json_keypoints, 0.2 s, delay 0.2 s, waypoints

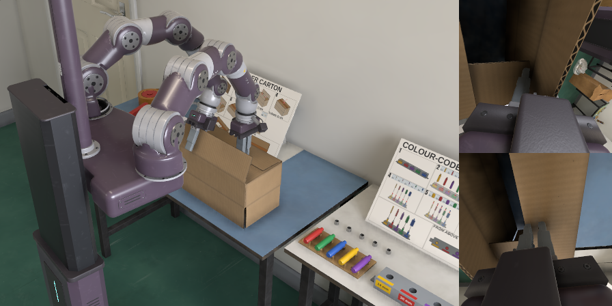R 499 7 960, -7 -1 -100, 99 14 -7, 12. L 384 138 961, -49 -6 -87, -86 -11 50, 21. Base. Camera -574 -1247 2014, 53 65 -54, 78 -63 0
{"right": {"points": [506.8, 8.5, 1079.8, 483.0, 4.8, 961.1, 514.9, 9.4, 959.0]}, "left": {"points": [443.1, 144.4, 1064.6, 366.0, 135.3, 970.8, 401.6, 139.7, 950.2]}, "base": [0.0, 0.0, 0.000]}

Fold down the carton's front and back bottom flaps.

{"right": {"points": [507.1, 7.2, 1075.2, 488.9, 4.0, 956.2, 508.6, 6.7, 954.8]}, "left": {"points": [445.7, 145.3, 1064.5, 366.0, 134.9, 972.2, 407.3, 140.5, 948.4]}, "base": [0.3, 0.0, -0.001]}
